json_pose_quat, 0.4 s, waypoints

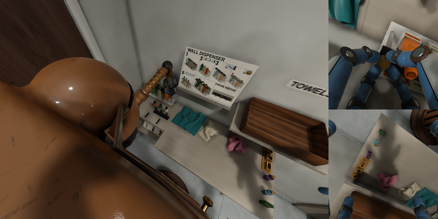R 487 -455 468, 0 0 -100, 0 100 0, 195, tips 0 -110 179, 109 0 179, 0 109 179, -109 0 179. L 684 545 195, 16 -11 -98, -97 17 -18, 20, tips 0 20 178, 19 -1 177, -1 -19 178, -20 0 178. Base. Head 45 53. Camera 88 52 946, 42 42 -80, 71 -70 0
{"right": {"position": [0.487, -0.455, 0.468], "rotation": [0.001, 0.000, -1.000, -0.001], "gripper": 0.195, "thumb": [0.000, -0.110, 0.179], "index": [0.109, 0.000, 0.179], "middle": [0.000, 0.109, 0.179], "ring": [-0.109, 0.000, 0.179]}, "left": {"position": [0.684, 0.545, 0.195], "rotation": [0.027, -0.637, 0.764, -0.094], "gripper": 0.020, "thumb": [0.000, 0.020, 0.178], "index": [0.019, -0.001, 0.177], "middle": [-0.001, -0.019, 0.178], "ring": [-0.020, 0.000, 0.178]}, "base": [0.000, 0.000, 0.000], "head": [0.790, 0.930]}

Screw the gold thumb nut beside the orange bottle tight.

{"right": {"position": [0.487, -0.454, 0.468], "rotation": [0.001, 0.000, -1.000, 0.000]}, "left": {"position": [0.684, 0.546, 0.195], "rotation": [0.065, -0.275, 0.956, -0.075], "gripper": 0.006, "thumb": [0.000, 0.011, 0.173], "index": [0.006, 0.001, 0.169], "middle": [0.000, -0.004, 0.170], "ring": [-0.006, 0.000, 0.170]}}
